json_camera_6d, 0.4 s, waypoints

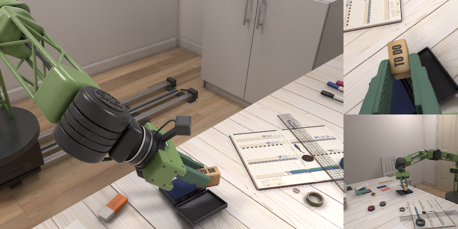R 61 116 643, 74 42 52, 27 53 -81, 23. Base. Camera 506, 1 -84 -55
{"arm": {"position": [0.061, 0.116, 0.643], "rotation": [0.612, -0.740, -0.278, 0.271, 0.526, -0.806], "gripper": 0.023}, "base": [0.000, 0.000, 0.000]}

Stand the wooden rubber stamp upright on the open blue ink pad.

{"arm": {"position": [0.024, 0.113, 0.657], "rotation": [0.569, -0.803, -0.179, 0.463, 0.492, -0.737], "gripper": 0.013}, "base": [0.000, 0.000, 0.000]}
